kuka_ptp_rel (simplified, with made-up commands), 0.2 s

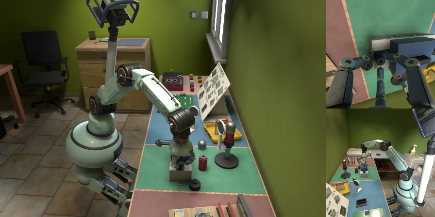R joints 41 33 66 17 83 -110, 450 -320 105, -3 24 -97, 42 88 21, 35, tips 0 -25 146, 22 12 146, -23 13 147. Torso joints 127. Base. Camera 557 -1151 820, -19 86 -48, 98 20 -2

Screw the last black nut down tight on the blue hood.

PTP_REL {A1 -0.05, A2 -0.15, A3 0.82, A4 -0.05, A5 -1.11, A6 -23.91}
GRIP(34.8)
